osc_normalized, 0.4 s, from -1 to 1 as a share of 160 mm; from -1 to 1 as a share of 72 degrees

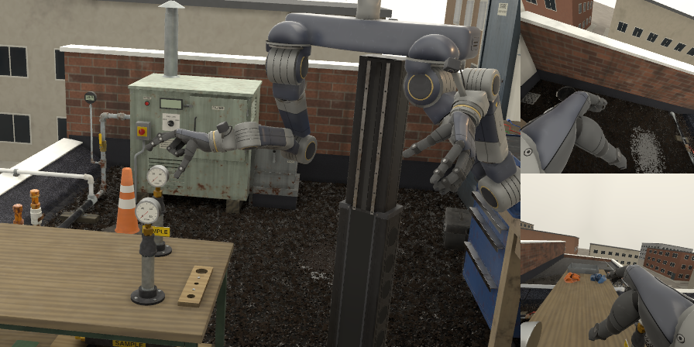R 376 -394 341, 61 -38 -69, 5 -85 52, 96, tips 15 -10 123, 24 104 125, 6 105 125, -10 40 66, -21 39 59. L 422 345 488, 50 -56 -66, -60 -78 20, 96, tips 15 12 123, 21 -106 124, 4 -106 125, -13 -107 122, -28 -104 102. Base. Camera 1568 770 803, -78 -55 -28, -59 81 5

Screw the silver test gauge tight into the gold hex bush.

done
